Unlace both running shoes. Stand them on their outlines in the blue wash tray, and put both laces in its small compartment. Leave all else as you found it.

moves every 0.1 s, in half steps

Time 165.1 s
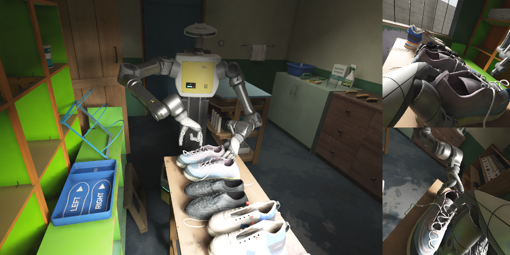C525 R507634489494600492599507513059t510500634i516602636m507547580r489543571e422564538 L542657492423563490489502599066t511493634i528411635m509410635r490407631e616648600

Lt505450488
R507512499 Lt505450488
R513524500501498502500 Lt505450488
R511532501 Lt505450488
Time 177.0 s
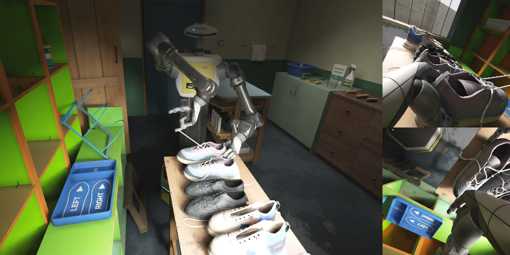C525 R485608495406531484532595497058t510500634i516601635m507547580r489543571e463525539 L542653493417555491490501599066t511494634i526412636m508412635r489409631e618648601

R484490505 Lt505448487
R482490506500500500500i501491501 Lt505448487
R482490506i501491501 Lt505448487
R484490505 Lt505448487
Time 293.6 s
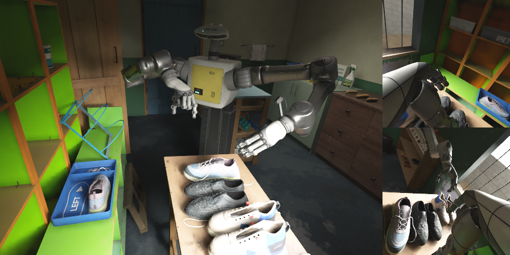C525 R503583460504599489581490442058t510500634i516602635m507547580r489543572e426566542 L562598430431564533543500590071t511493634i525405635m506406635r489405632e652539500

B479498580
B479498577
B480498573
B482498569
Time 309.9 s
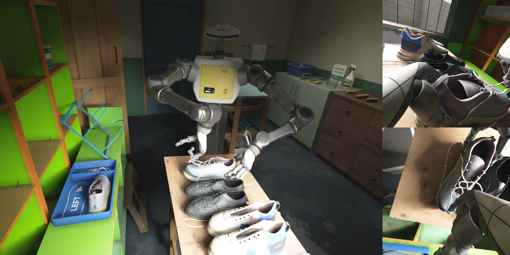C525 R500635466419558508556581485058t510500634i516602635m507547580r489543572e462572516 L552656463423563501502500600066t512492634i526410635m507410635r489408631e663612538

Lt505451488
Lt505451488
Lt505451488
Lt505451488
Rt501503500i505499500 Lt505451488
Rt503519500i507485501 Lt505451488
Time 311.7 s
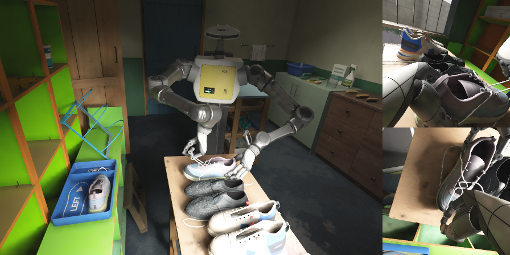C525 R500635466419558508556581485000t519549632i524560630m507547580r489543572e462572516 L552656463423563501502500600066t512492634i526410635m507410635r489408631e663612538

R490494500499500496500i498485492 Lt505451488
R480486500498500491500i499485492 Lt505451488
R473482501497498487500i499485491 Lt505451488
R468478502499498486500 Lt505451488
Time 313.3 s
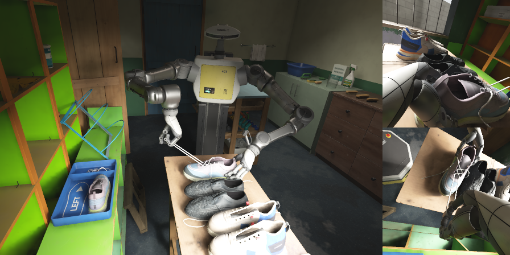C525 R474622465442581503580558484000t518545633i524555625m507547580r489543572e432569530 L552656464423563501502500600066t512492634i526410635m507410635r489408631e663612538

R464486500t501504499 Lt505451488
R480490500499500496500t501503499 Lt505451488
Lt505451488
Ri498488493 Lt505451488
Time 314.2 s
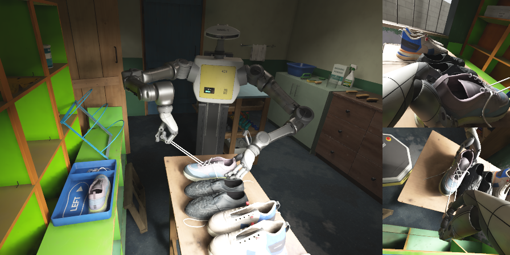C525 R472620467447585500584552485000t517541634i523549623m507547580r489543572e427569534 L552656463423563501502500600066t512492634i526410635m507410635r489408631e663612538

R518488542494482476500t501505499 Lt505451488
R521488550492480473500 Lt505451488
R523486553492480471500 Lt505451488
R525486554492478471500 Lt505451488
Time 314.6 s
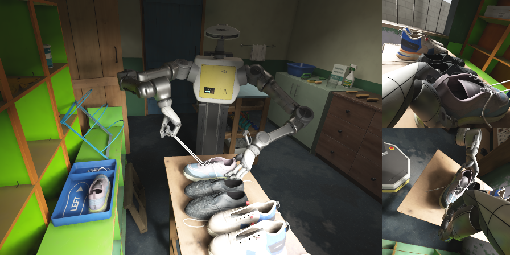C525 R477618476463592489593536495000t517540635i522548622m507547580r489543572e418572543 L552656464423563501502500600066t512492634i526410635m507410635r489408631e663612538

R525484554493478472500 Lt505451488
R523482553496478472500 Lt505451488
R524480550498478474500 Lt505451488
R523480546500478477500 Lt505451488
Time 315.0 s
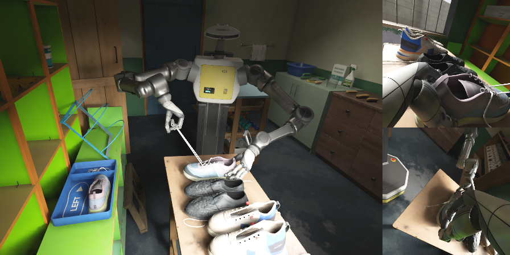C525 R483616486483597481598519508000t517540635i522548622m507547580r489543572e412576551 L552656464423563502503500600066t512492634i526410635m507410635r489408631e663612537

R523480546501478482500 Lt505451488
R523480543502478480500 L504516502t505451488
R523480543504476482500 Lt505451488
R523478543504476482500 Lt505450488
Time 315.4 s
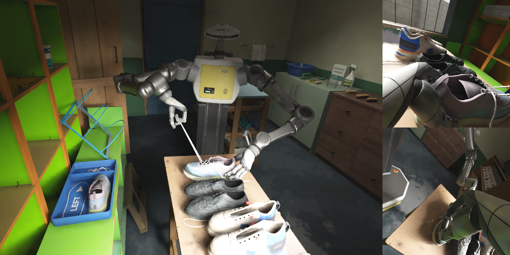C525 R489613494498598480597507523000t517540635i522548622m507547580r489543572e410580554 L551656464423563503504500600066t511493634i527411635m508411635r489408631e664611537

R523476543503478485500 Lt505450488
R522472544503478488500 Lt505450488
R519468544501480489500 Lt505449488i496529494
R518466542501482492500 L506516498t505449488
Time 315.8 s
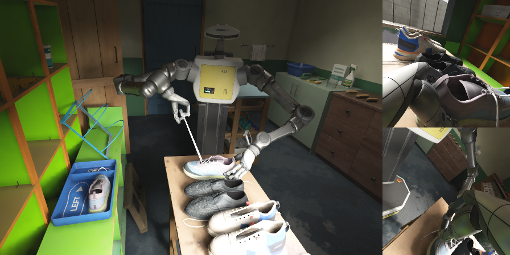C525 R494609502509598482593499537000t517539635i522547622m507547580r489543572e409582555 L551656464423563504505500600066t511494634i528412636m508411635r489409631e664610537

R515466539501486494500 Lt505449488
R513464536499486496500t501506499 L505516496t505449488i495529494
R511464534498488497500 Lt505448488
R510462535499488498500 Lt505448487m498518496
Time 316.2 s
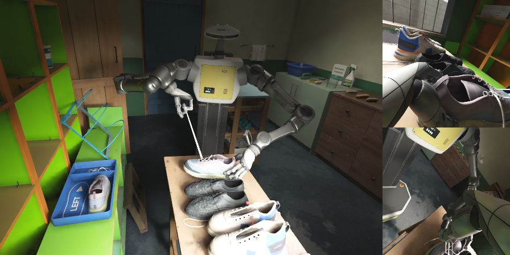C525 R497604509512598481589497545000t516538635i522546622m507547580r489543572e409580555 L552656465423563504506500600065t511494634i529414636m508412635r489409631e664610537

R510460535499490498500t501506499 Lt505448487
R510460535499490498500 Lt505447487
R509460534497490500500t501506499 L504516495t506447487
R509460534498490501500t501506499 Lt506447487
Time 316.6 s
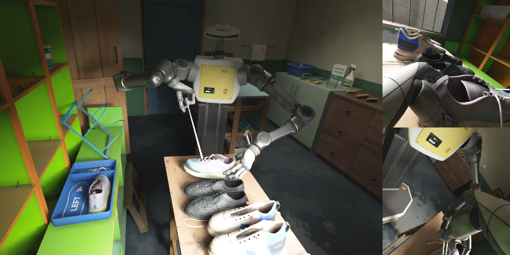C525 R499598514513597480587499550000t516538636i522545621m507547580r489543572e409577555 L552655465423563505506500600065t511495634i529414636m508412636r489409631e664610537

R510460535498490501500 Lt506447487
R510462533499490498500t501506499 Lt506447487
R508464529499492498500 Lt506447487
R503476520t501506499 Lt506447487
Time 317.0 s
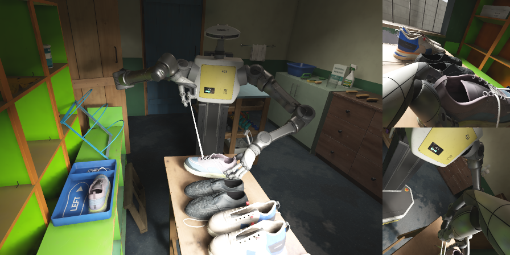C525 R502592520513597479584501554000t516537636i522545621m507547580r489543572e409574553 L552655465422563505506500600065t511495634i529414636m508413636r489409632e664609537

R500484513t501506499 L501516494t506447487
Lt506447487
Ri499494495 Lt506447487
Lt506447487
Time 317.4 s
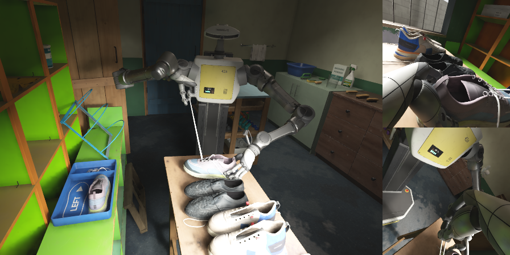C525 R501591521513597480584500555000t516537636i522544621m507547580r489543572e409573553 L552656464423563504505500600065t511495634i528414636m507412636r489409631e664610537

L505514496499492498500t506447487i495528493
L503514498t506447487
L503514498t506447487
Lt506447487
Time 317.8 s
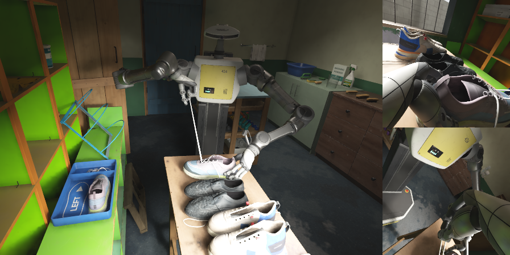C525 R501591521513597480584500555000t516537636i522544621m507547580r489543572e409573553 L552656464423564503504500600065t511495634i528414636m507412636r489409631e664611537

Lt506447487
L504514499t506447487
Lt506447487
L504514499t505447487r500506500
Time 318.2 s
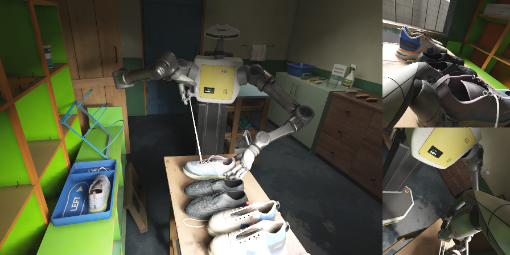C525 R501591521513597480583500555000t516537636i522544620m507547580r489543572e409573553 L552656464423564503503499600065t511495634i528413636m507412636r488409631e663611537

Lt506447487
Lt506447487
Lt506447487
Lt506447487
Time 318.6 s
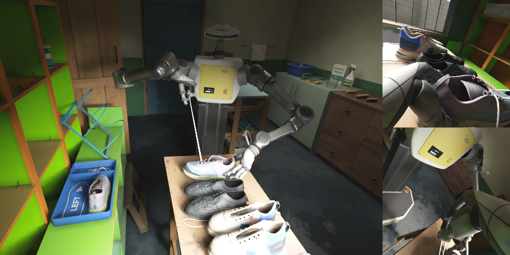C525 R501591521513597480583500555000t516537636i522544620m507547580r489543572e409573553 L552656464423564503503499600065t511495634i528413636m507412636r488409631e663611537

Lt506447487
Lt506447487
Lt506447487
Lt506447487
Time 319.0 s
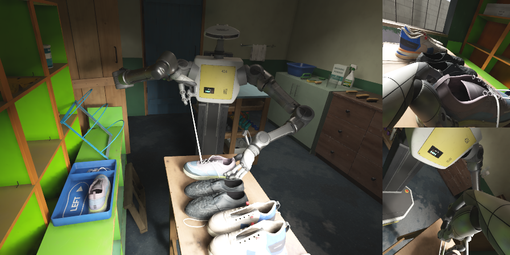C525 R501591521513597480583500555000t516537636i522544620m507547580r489543572e409573553 L552656464423564503503499600065t511495634i528413636m507412636r488409631e663610537

Lt506447487
Lt506447487
R499484506500498500500 Lt506447487
R496468508498498501500 Lt506447487
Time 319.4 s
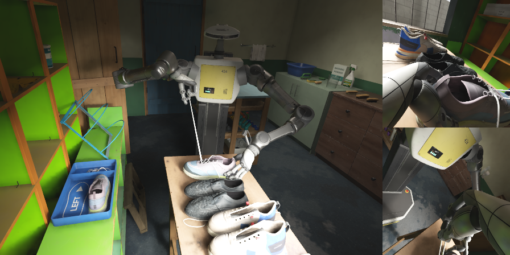C525 R501590521513597480583500555000t516536636i522544620m507547580r489543572e409573553 L552656464423564503503499600065t511495634i528414636m507412636r489409631e663610537

R494456512497496502500t501506499 Lt506447487
R493450513 Lt506447487
R491448515498496501500e502480496 Lt506447487
R489448516 L505516496t506447487
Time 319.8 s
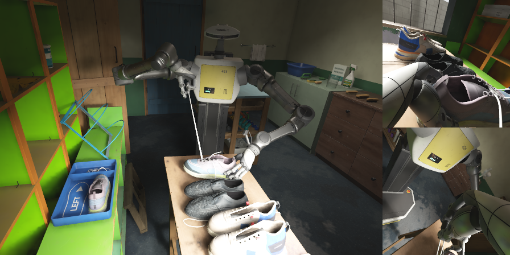C525 R499581523512597478582503557000t516536637i522544620m507547580r489543572e409568553 L552656464423563504505500600065t511495634i529414636m507412636r489409631e664610537

R491446515498496501500 Lt506447487
R491446515 Lt506447487
R491446515498496501500 Lt506447487
R491446515497496502500 L503516498t506447487
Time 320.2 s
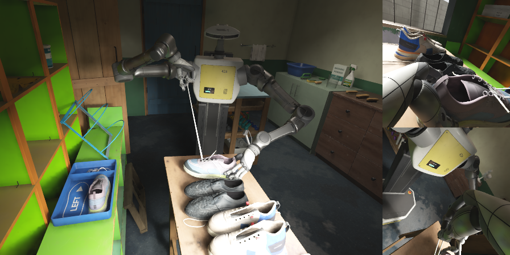C525 R497572525511597477581504559000t516536637i522544620m507547580r489543572e410563553 L552656464423563504505500600065t511495634i529414636m507412636r489409632e664610537

R494446515 Lt506447487
R497446515498496501500 L503514498t506447487
R499446516498496501500 Lt506447487
R501444517497496502500 L503516498t506447487
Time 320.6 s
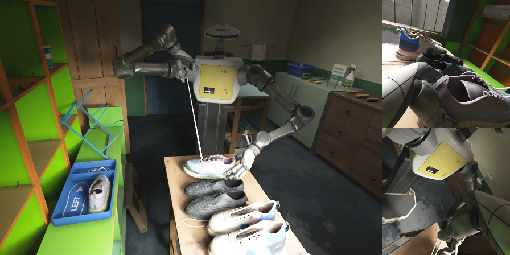C525 R497562527510596476580507560000t516536637i522544620m507547580r489543572e411557552 L552656464423564503504500600065t511495634i528414636m507412636r489409632e664610537

R502442516497496502500 Lt506447487
R504440518498494501500 Lt506447487
R506440518498494501500 Lt506447487
R509440515498494501500 L504514499t506447487
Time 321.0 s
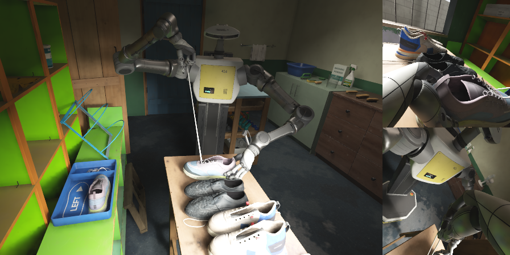C525 R497551530510596474577509563000t516536637i522544620m507547580r489543572e413550550 L552656464423564503503499600065t511495634i528413636m507412636r488409631e664611537

R512442516497496502500 L504514499t506447487
R512446516498496504500 Lt505447487
R512446516498496504500 Lt506447487
R515448513498496501500 Lt506447487
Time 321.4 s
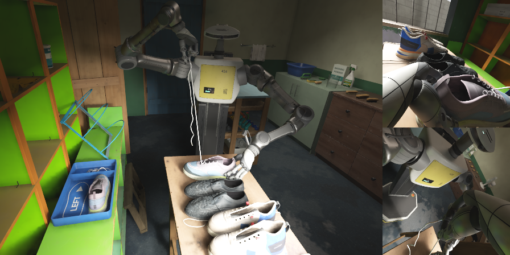C525 R500540533509596473575512565000t516536637i522544620m507547580r489543572e418542547 L552656464423564503503499600065t511494634i528413636m507412636r488409631e663611537

R515446513498496501500 Lt506447487
R515446513497496502500 Lt506447487
R519442515498496504500 Lt506447487
R523434520498496504500 Lt506447487
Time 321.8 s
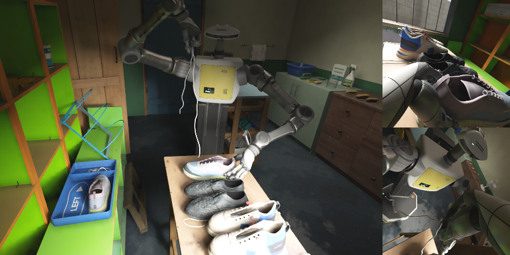C525 R503528536508596472573514567000t516536637i522543620m507547580r489543572e423534544 L552656464423564503502499600065t511494634i528413636m507412636r488409631e663611537

R528428519495496504500 Lt506447487
R529426521495496504500e549448482 Lt506447487
R529428521495496504500e552446485 Lt506447487
R530430519495496504500 Lt506447487
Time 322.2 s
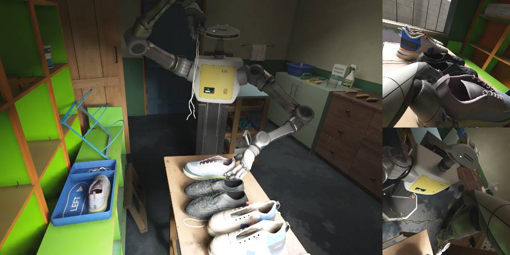C525 R508513540506595469571518569000t516536637i522543620m507547580r489543572e433522541 L552656464423564503502499600065t511494634i528413636m507412636r488409631e663611537

R525442516 Lt506447487
R518456514498498501500e526460508 Lt506447487
R509476508498498501500e510474510 Lt506447487
R504490505 Lt506447487
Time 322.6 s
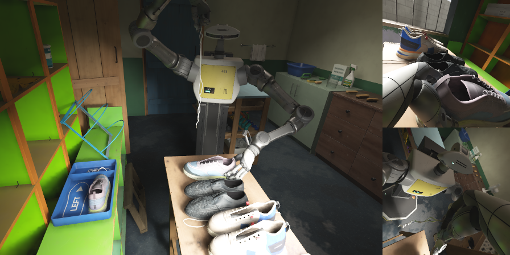C525 R512505542505595468569520569000t516536637i522543620m507547580r489543572e439514542 L552656464423564503502499600065t511494634i528413636m507412636r488409631e663611537

Lt506447487
Lt506447487
Lt506447487
Rt501506499 Lt506447487
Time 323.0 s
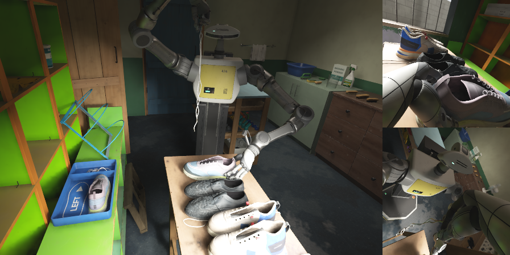C525 R512505542505595468569520569000t516536637i522543620m507547580r489543572e439513542 L552656464423564503502499600065t511494634i528413636m507412636r488409631e663611537

Lt506447487
R502498499 Lt506447487
Lt506447487
Lt506447487
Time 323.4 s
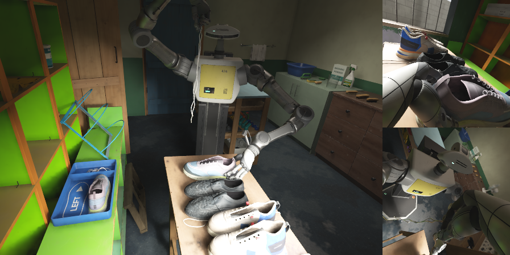C525 R512505542505595468569520569000t516536637i522543619m507547580r489543572e439513542 L552656464423564503502499600065t511494634i528413636m507412636r488409631e663611537

Lt506447487
Lt506447487
Lt506447487
Lt506447487
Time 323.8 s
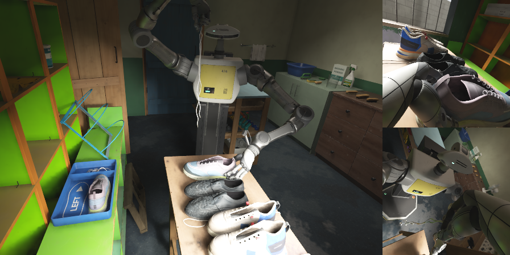C525 R512505542505595468569520569000t516536637i522543619m507547580r489543572e439513542 L552656464423564503502499600065t511494634i528413636m507412636r488409631e663611537

Lt506447487
Lt506447487
Lt506447487
Lt506447487
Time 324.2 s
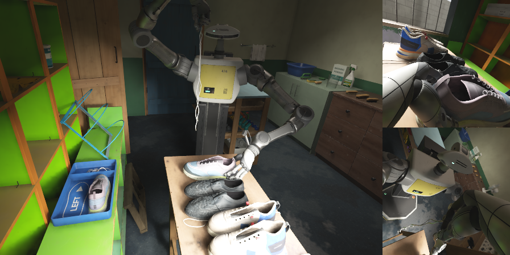C525 R512505542505595468569520569000t516536637i522543619m507547580r489543572e439513542 L552656464423564503502499600065t511494634i528413636m507412636r488409631e663611537

Lt506447487
Lt506447487
Lt506447487
Lt506447487
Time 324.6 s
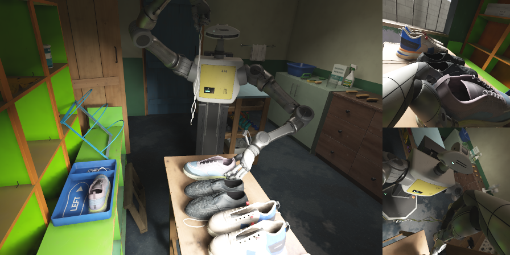C525 R512505542505595468569520569000t516536637i522543619m507547580r489543572e439513542 L552656464423564503502499600065t511494634i528413636m507412636r488409631e663611537

Lt506447487
Lt506447487
Lt506447487
Lt506447487
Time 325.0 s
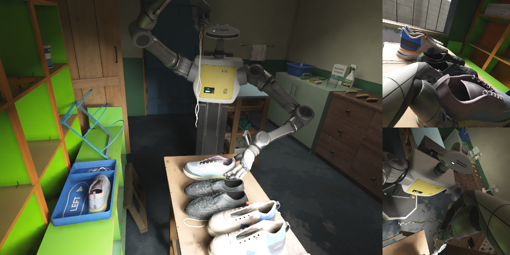C525 R512505542505595468569520569000t516536637i522543619m507547580r489543572e439513542 L552656464423564503502499600065t511494634i528413636m507412636r488409631e663611537

Lt506447487
Lt506447487
Lt506447487
Lt506447487
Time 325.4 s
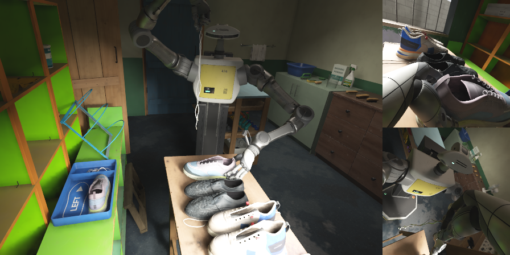C525 R512505542505595468569520569000t516536637i522543619m507547580r489543572e439513542 L552656464423564503502499600065t511494634i528413636m507412636r488409631e663611537

Lt506447487
Lt506447487
Lt506447487
Lt506447487
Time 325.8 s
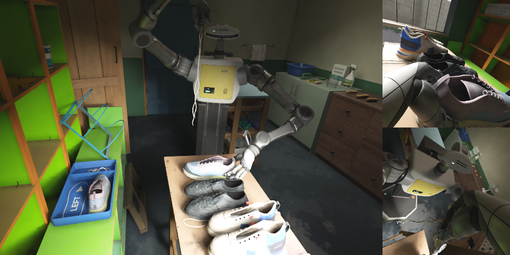C525 R512505542505595468569520569000t516536637i522543619m507547580r489543572e439513542 L552656464423564503502499600065t511494634i528413636m507412636r488409631e663611537

Lt506447487
Lt506447487
Lt506447487
Lt506447487
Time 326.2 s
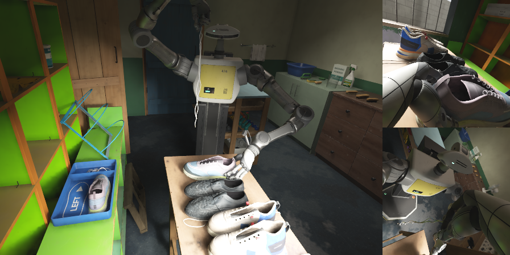C525 R512505542505595468569520569000t516536637i522543619m507547580r489543572e439513542 L552656464423564503502499600065t511494634i528413636m507412636r488409631e663611537

Lt506447487
Lt506447487
Lt506447487
Lt506447487
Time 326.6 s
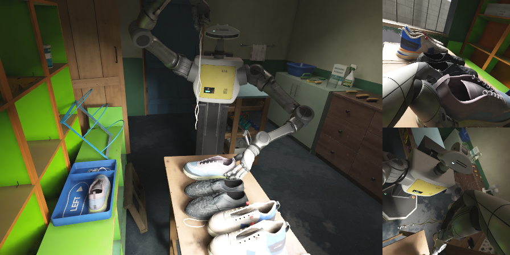C525 R512505542505595468569520569000t516536637i522543619m507547580r489543572e439513542 L552656464423564503502499600065t511494634i528413636m507412636r488409631e663611537

Lt506447487
Lt506447487
Lt506447487
Lt506447487
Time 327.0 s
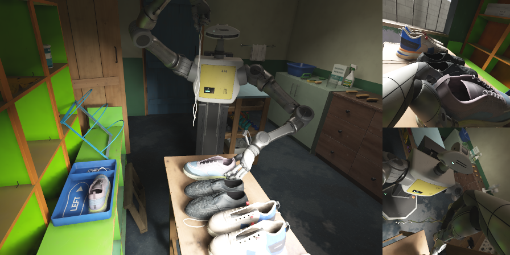C525 R512505542505595468569520569000t516536637i522543619m507547580r489543572e439513542 L552656464423564503502499600065t511494634i528413636m507412636r488409631e663611537

Lt506447487
Lt506447487
Lt506447487
Lt506447487
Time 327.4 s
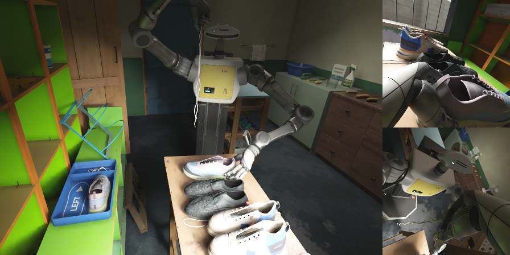C525 R512505542505595468569520569000t516536637i522543619m507547580r489543572e439513542 L552656464423564503502499600065t511494634i528413636m507412636r488409631e663611537

Lt506447487
Lt506447487
Lt506447487
Lt506447487
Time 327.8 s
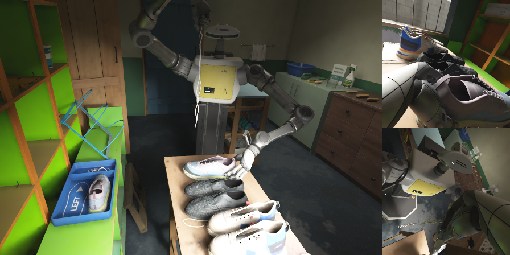C525 R512505542505595468569520569000t516536637i522543619m507547580r489543572e439513542 L552656464423564503502499600065t511494634i528413636m507412636r488409631e663611537

Lt506447487
Lt506447487
Lt506447487
Lt506447487
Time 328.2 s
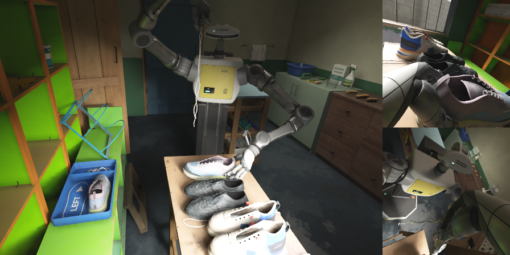C525 R512505542505595468569520569000t516536637i522543619m507547580r489543572e439513542 L552656464423564503502499600065t511494634i528413636m507412636r488409631e663611537

Lt506447487
Lt506447487
Lt506447487
Lt506447487
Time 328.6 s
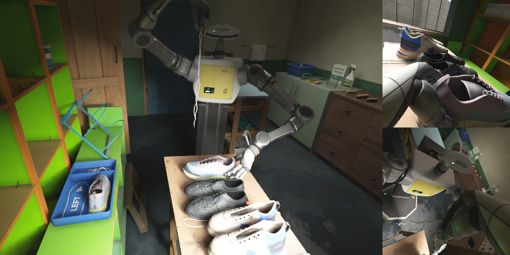C525 R512505542505595468569520569000t516536637i522543619m507547580r489543572e439513542 L552656464423564503502499600065t511494634i528413636m507412636r488409631e663611537

Lt505447487
Lt505447487
Lt505447487
Lt505447487
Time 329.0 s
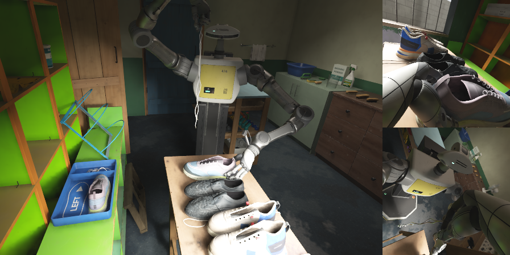C525 R512505542505595468569520569000t516536637i522543619m507547580r489543572e439513542 L552656464423564503502499600065t511494634i528413636m507412636r488409631e663611537

Lt505447487
Lt505447487
Lt505447487
Lt505447487
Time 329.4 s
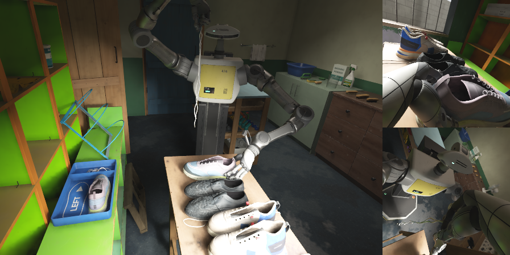C525 R512505542505595468569520569000t516536637i522543619m507547580r489543572e439513542 L552656464423564503502499600065t511494634i528413636m507412636r488409631e663611537

Lt505447487
Lt505447487
Lt505447487
Lt505447487
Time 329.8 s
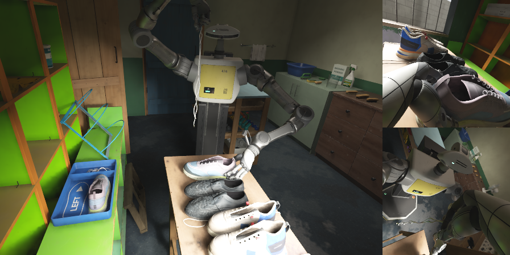C525 R512505542505595468569520569000t516536637i522543619m507547580r489543572e439513542 L552656464423564503502499600065t511494634i528413636m507412636r488409631e663611537

Lt505447487
Lt505447487
Lt505447487
Lt505447487
